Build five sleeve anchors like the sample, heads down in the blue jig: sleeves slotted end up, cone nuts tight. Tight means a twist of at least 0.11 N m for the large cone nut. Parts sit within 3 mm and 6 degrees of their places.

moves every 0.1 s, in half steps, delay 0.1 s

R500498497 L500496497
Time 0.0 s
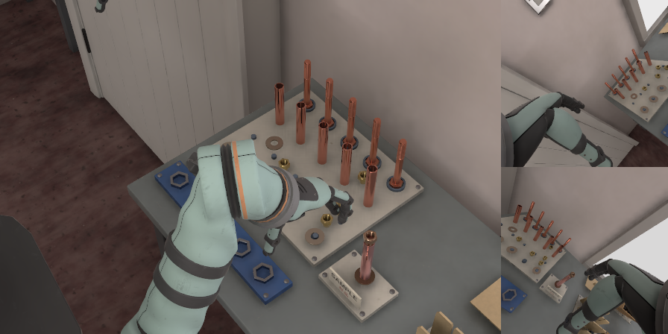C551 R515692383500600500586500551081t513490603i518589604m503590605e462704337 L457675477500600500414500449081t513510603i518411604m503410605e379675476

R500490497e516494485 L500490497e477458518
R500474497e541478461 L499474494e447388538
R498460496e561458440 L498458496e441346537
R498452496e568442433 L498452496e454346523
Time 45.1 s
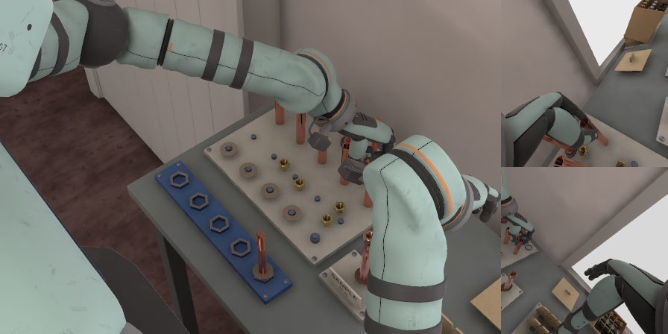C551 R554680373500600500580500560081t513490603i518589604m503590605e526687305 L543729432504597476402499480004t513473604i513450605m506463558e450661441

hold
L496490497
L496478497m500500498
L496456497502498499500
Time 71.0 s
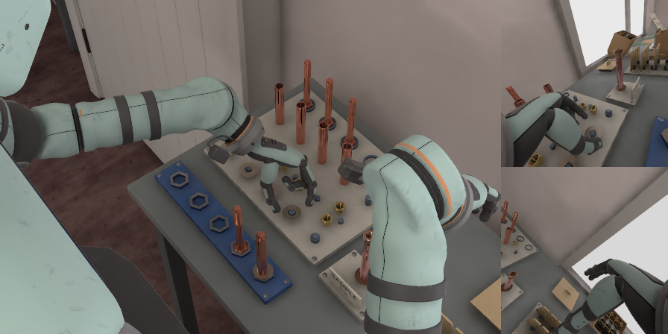C551 R554680373500600500580500560081t513490603i518589604m503590605e526686305 L513740428512587451401506485024t513486604i513436605m505464562e417690423

L501518497
L501514497
L499506498
hold
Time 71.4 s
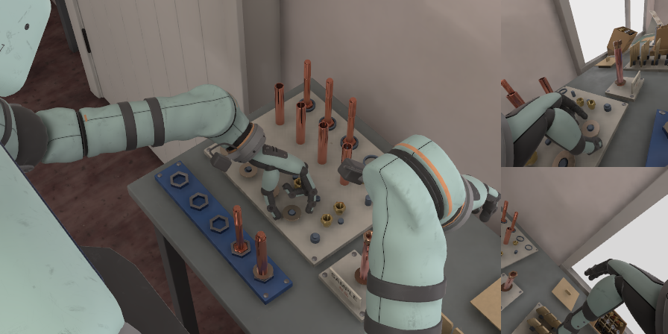C551 R554680373500600500580500560081t513490603i518589604m503590605e526686305 L513744428512587451401505485024t513486604i513436605m505464562e419690422

L499500498
Lt499501500
L498500497t499497500i500503500
Lt499495500i500505500
Li500505500
L499500498500502500500i500505500
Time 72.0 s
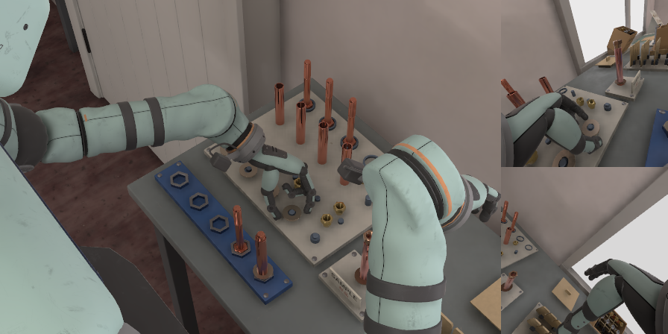C551 R554680373500600500580500560081t513490603i518589604m503590605e526686305 L513744428511587452401505485020t514484604i513439605m505464562e419690422

Lt499496500i500505500
L501500497500500500500t499496500i500505500
Lt498496500i500505500
Lt498499500i500502500
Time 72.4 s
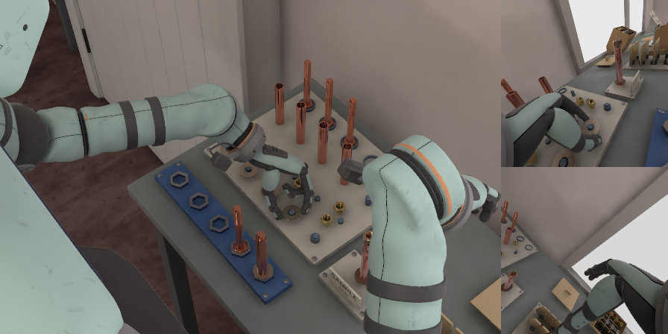C551 R554680373500600500580500560081t513490603i518589604m503590605e526686305 L513744428511587451401504486016t515482605i513443606m505464562e420690422

Lt498496499i500504499m500500498
Lm500500497
Lt499494499i501505499
Lm500500497
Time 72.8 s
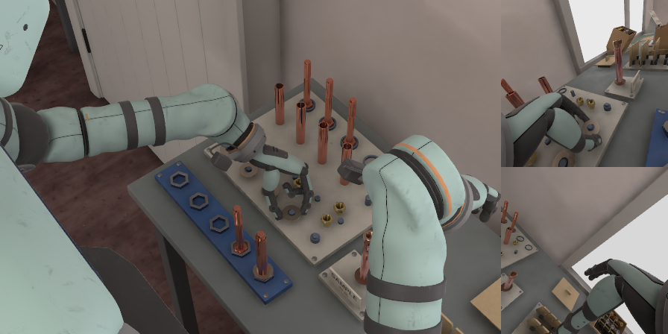C551 R554680373500600500580500560081t513490603i518589604m503590605e526686305 L513744428511587451401504486016t514482605i513445605m505463560e420690422

hold
Li500504499m500500498
hold
L499498498
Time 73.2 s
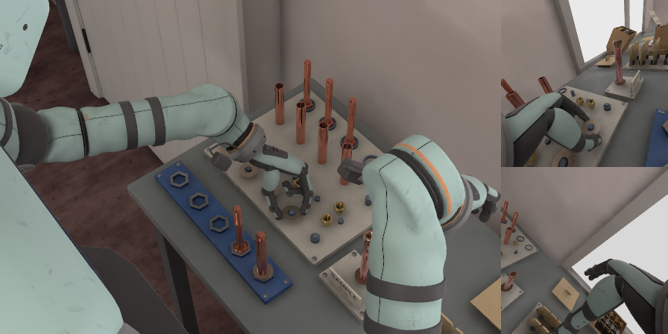C551 R554680373500600500580500560081t513490603i518589604m503590605e526686305 L513744428511587451401504486015t515482605i513445605m505463558e420690422

hold
L500496500
L500494500
L499488498
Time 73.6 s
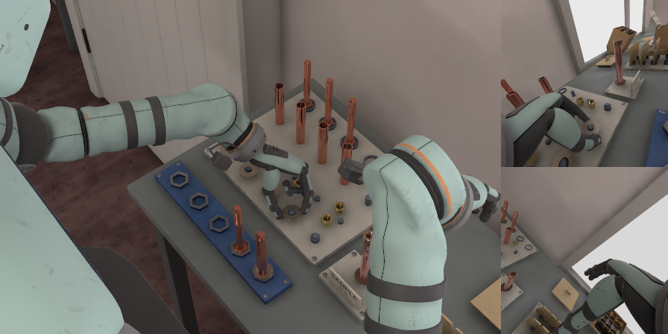C551 R554680373500600500580500560081t513490603i518589604m503590605e526686305 L513744428511587451401504486015t514482605i513445605m505463558e420690422

L498474497
L497458495
L491436491
L481418486500502500500
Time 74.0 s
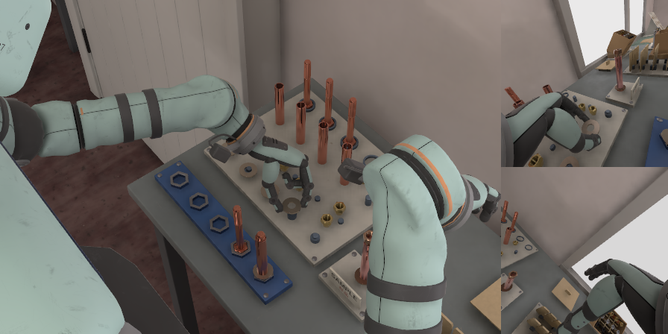C551 R554680373500600500580500560081t513490603i518589604m503590605e526686305 L513738428511587452401504486015t514481605i513444605m505463558e418689424

L468412476e455488518
L456414467499504498500e448490513
L445424460e441486510
L440436454e438486505
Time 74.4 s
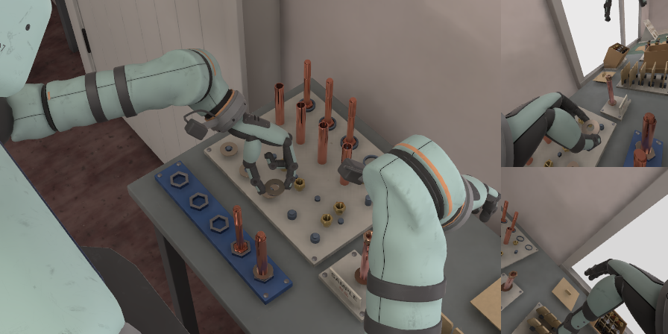C551 R554680373500600500580500560081t513490603i518589604m503590605e526687305 L505720422511587452401505487015t513481605i513444605m505463558e407687427

L443456456498502501500e443490497
L451480461498504501500
L468500476
L487514489
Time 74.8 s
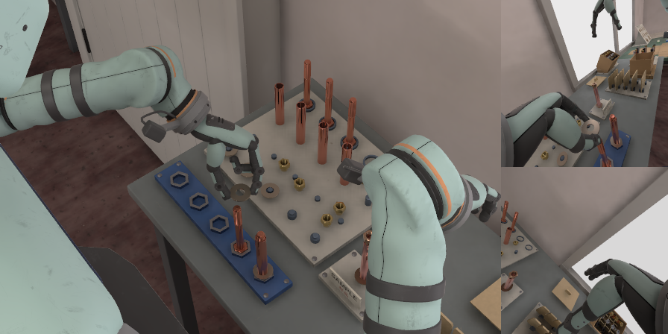C551 R554680373500600500580500560081t513490603i518589604m503590605e526686305 L494712414510587452401505489015t513481605i513444605m505463558e395684427

L497514495
L499508498
L499504498
hold
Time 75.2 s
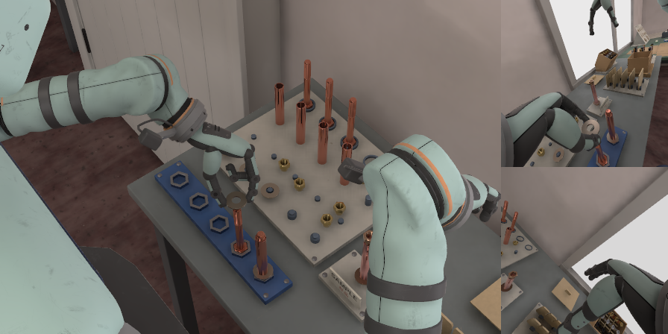C551 R554680373500600500580500560081t513490603i518589604m503590605e526686305 L493715413510587451401505489015t513481605i513444605m505463558e393685425

hold
L499498498
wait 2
L498502497t501494499
L500508496
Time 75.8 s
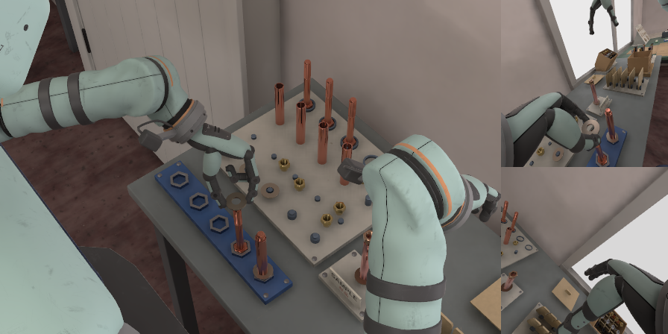C551 R554680373500600500580500560081t513490603i518589604m503590605e526686305 L493716413510587451401505489015t513481605i513444605m505463558e393685425

L500510496
L499508498
L499508498
L499510498
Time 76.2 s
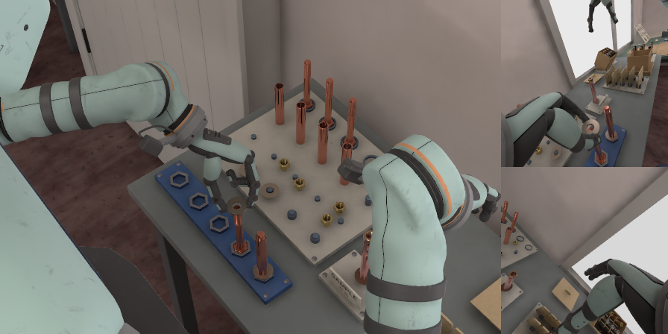C551 R554680373500600500580500560081t513490603i518589604m503590605e526686305 L493718413510587451401505489015t514481605i513444605m505463558e393686424

L499514498
L499520498
L499532498
L499546498
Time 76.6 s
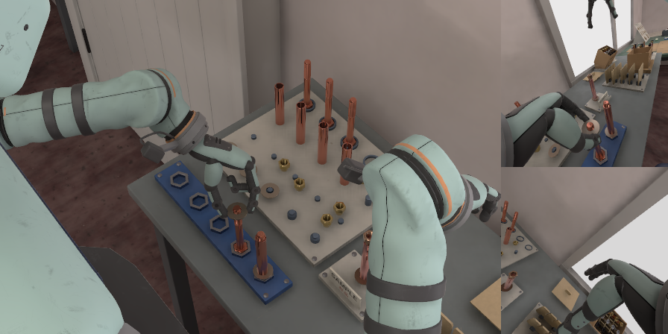C551 R554680373500600500580500560081t513490603i518589604m503590605e526686305 L493722413510587451401505489015t514481605i513444605m505463558e393687423

L499552498e506518474
L498554497
L499554498
L499550498
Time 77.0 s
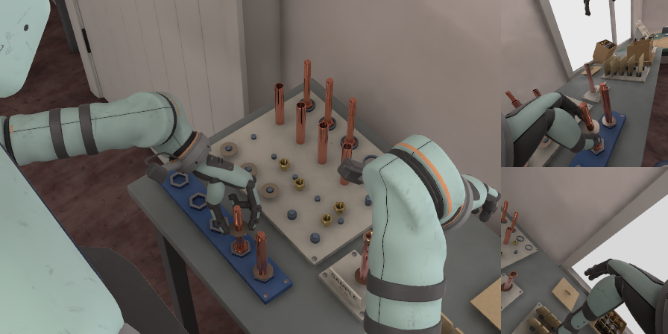C551 R554680373500600500580500560081t513490603i518589604m503590605e526686305 L493734413510586451401505489015t514481605i513444605m505463558e395690418

L499536498
L499522498
L499512498
L499506498
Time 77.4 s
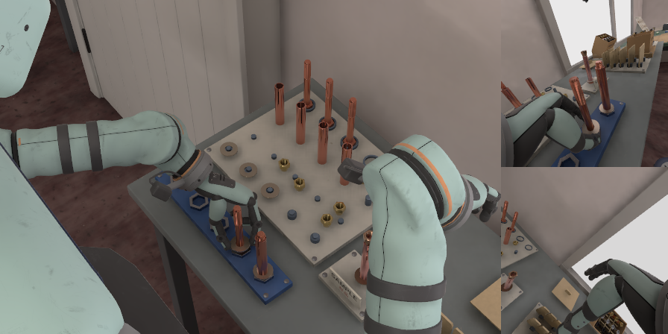C551 R554680373500600500580500560081t513490603i518589604m503590605e526686305 L493743413510587451401505489015t514481605i513444605m505463558e397692416

hold
hold
Lt500496499i500504499
L500496500t500499500i500501500
Lt500501500i500499500
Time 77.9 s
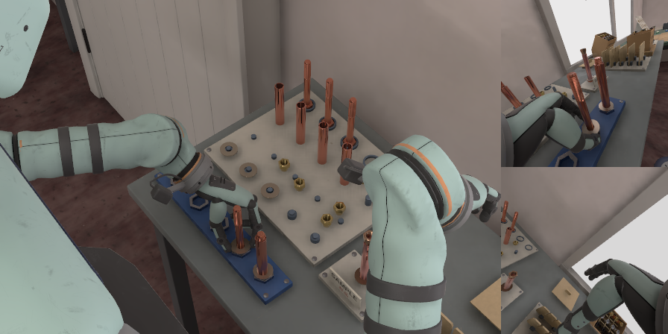C551 R554680373500600500580500560081t513490603i518589604m503590605e526686305 L493744413510587451401505489015t514481604i512444605m505463558e397692415

L498494501t500501500
L497488504t500502500i500498500
L496478509t500503500i500497500
L494456522t500506500i500493500m500500501
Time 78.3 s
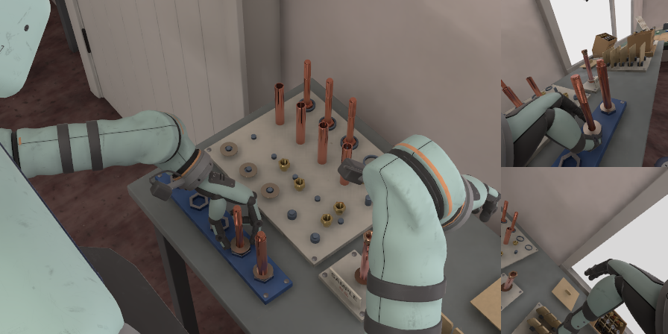C551 R554680373500600500580500560081t513490603i518589604m503590605e526686305 L493742414510587451401505489017t514483605i513442606m505463558e397692416

L494436533t499504500i500493500m500500502
L506424543503498501500t499501500m500500504
L520420548508494502500e512474542
L541430548514492504500t499499500m500500503e536480540
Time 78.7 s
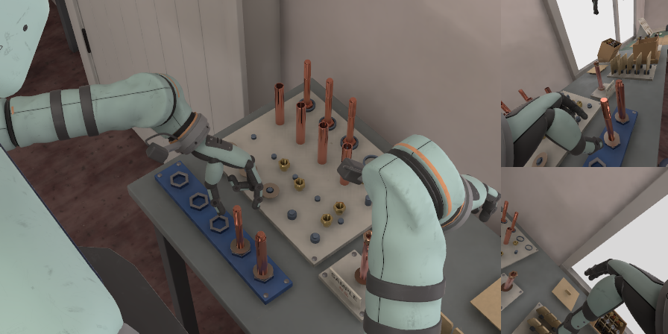C551 R554680373500600500580500560081t513490603i518589604m503590605e526686305 L493728423510588453401505488024t514487605i513435606m505464560e395687423

L562440545514492504500e559482540
L577454544515492506500e578486537
L585466542515492506500e589486528
L589476537515492506500e593486519
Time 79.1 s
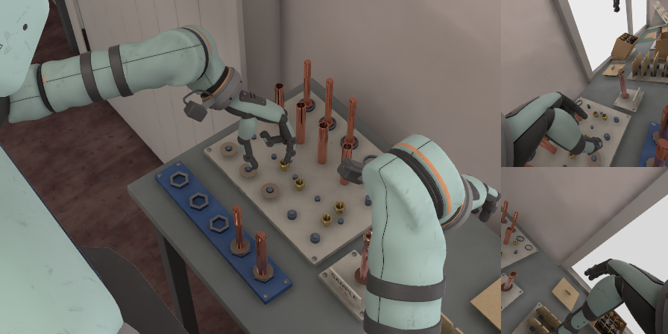C551 R554680373500600500580500560081t513490603i518589604m503590605e526686305 L508717433509592463402502482024t513486605i513435606m505464562e407683432

L592482533516492505500e597484510
L589492528516492505500
L583502525515492506500
L562514516
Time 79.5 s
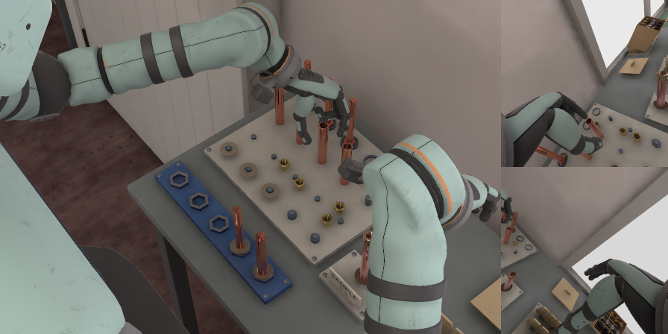C551 R554680373500600500580500560081t513490603i518589604m503590605e526686305 L528715441506596473403500477024t513486605i513435606m505464562e428679435

L539520508504498500500
L515520503
L502512499
L496506497502500499500
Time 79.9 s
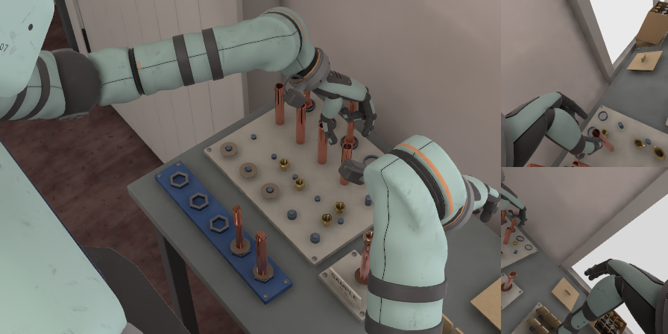C551 R554680373500600500580500560081t513490603i518589604m503590605e526686305 L535719444506597476403500475024t513486605i513435606m505464562e438677433

hold
L499498498
hold
L499498498t500497500i500504500
L499506498t500498500i500503500
L499516498t500495499i501505499m500500498
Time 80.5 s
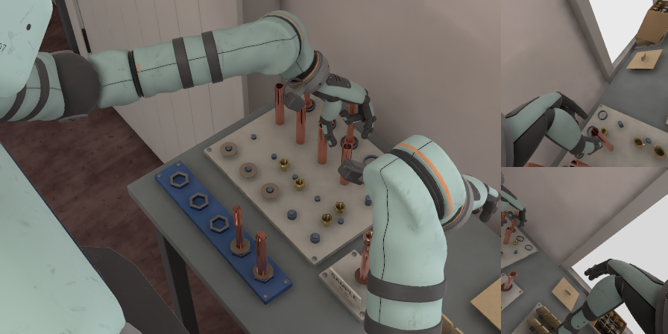C551 R554680373500600500580500560081t513490603i518589604m503590605e526686305 L535720444506597477403500475024t513486605i513435606m505464562e438677433

L499528498t500496500i500503500m499500500
L501534497i500505499m500500499
L501526497t500500501i500501500m500500501
L499514498t500498500i500503500
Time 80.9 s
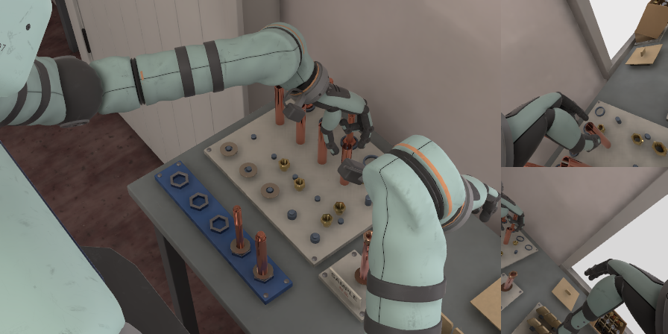C551 R554680373500600500580500560081t513490603i518589604m503590605e526686305 L535726444506597476403500475017t513481604i513440605m505464561e439679431

L497506499t499500500i500499500
hold
hold
hold
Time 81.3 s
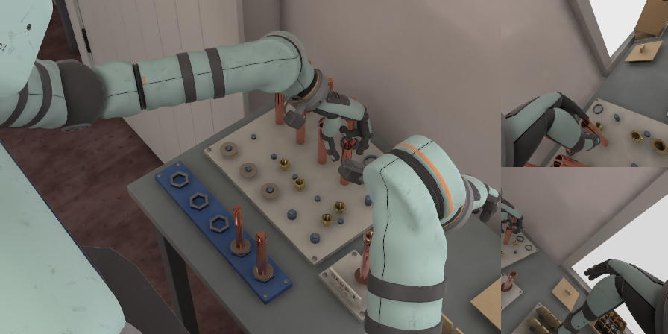C551 R554680373500600500580500560081t513490603i518589604m503590605e526686305 L535729444506597477403500475016t512481605i513441605m505464562e439679430

Lt501497500i500502500
Lt501494500i500504500
hold
Lt500495500i500504500
Lt500496500i500504500
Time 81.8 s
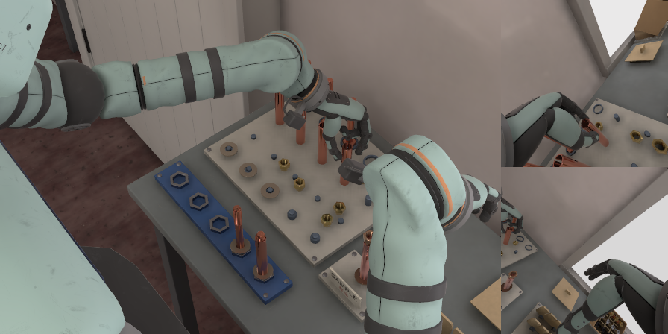C551 R554680373500600500580500560081t513490603i518589604m503590605e526686305 L535729444506597477403500475010t513476605i513444605m505464562e439679430

Lt500496500i500504500
Lt500495500i500504500
Lt499495500i500504500
Lt500498499i500502499
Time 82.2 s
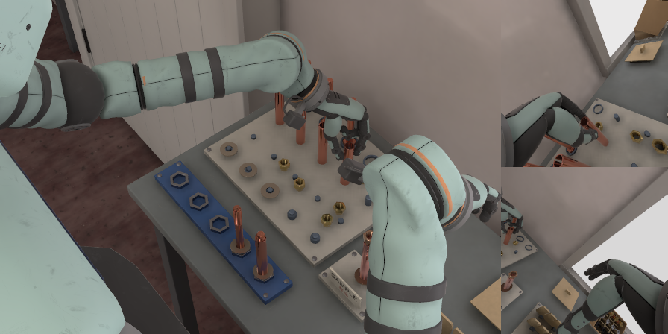C551 R554680373500600500580500560081t513490603i518589604m503590605e526686305 L535729444506597477403500475005t513473605i513447605m505464562e439679430

Lt500494498i501506498m500500499
Lt501492497i501507498m500500497
Li501507498
Lt501492497i501508498m500500497
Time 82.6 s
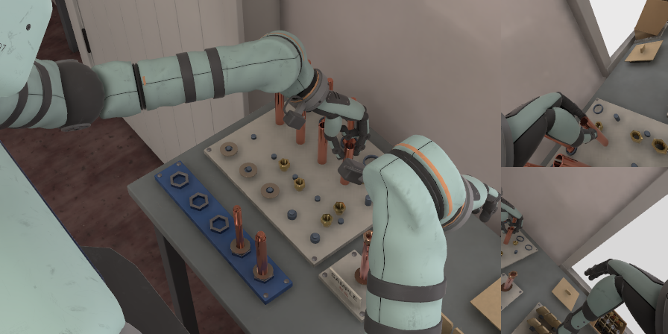C551 R554680373500600500580500560081t513490603i518589604m503590605e526686305 L535729444506597477403500475003t513472604i513448605m505463561e439679430

Lm500500497
hold
L499494498
L499484498t501492498m500500497
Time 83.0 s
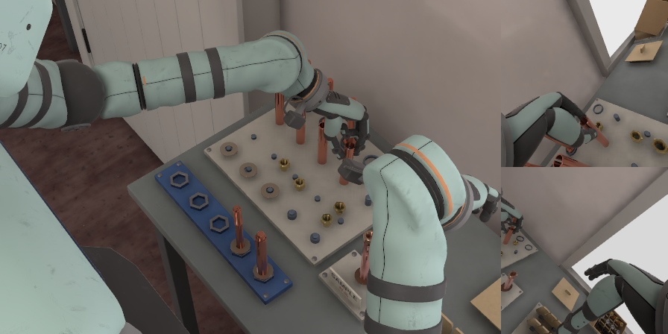C551 R554680373500600500580500560081t513490603i518589604m503590605e526686305 L535729444506597477403500475003t513471604i513448605m505463557e439679430

L498468497
L493442495500498500500
L488418491500496500500m500500498
L472408479502492499500
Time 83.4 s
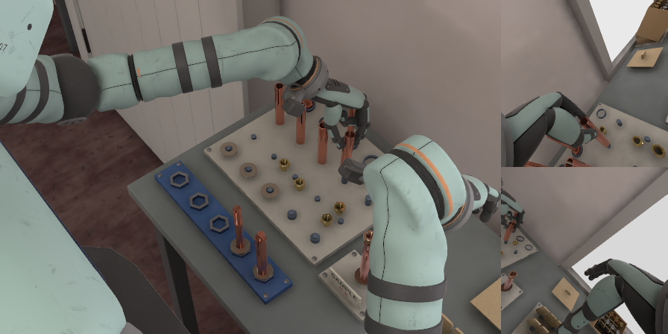C551 R554680373500600500580500560081t513490603i518589604m503590605e526686305 L534720443506597477403500474003t513472604i513448605m505463555e438678432

L456408467501490497500
L441418455499490498500m500499499
L430430448499490498500
L422444443499490498500e440512499
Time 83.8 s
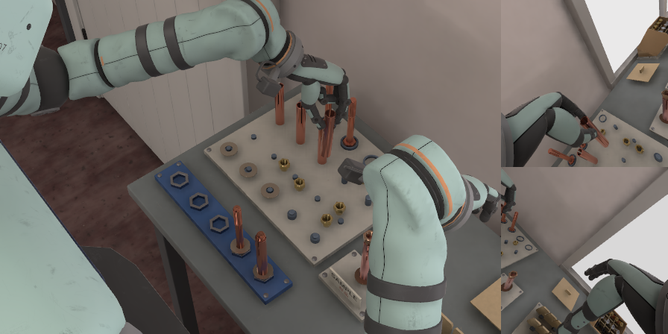C551 R554680373500600500580500560081t513490603i518589604m503590605e526686305 L524701436510597478406502467003t513471604i513448605m506463553e428678436

L420454439499490498500
L416464437500490500500
L414476436500490500500
L420490439499492498500
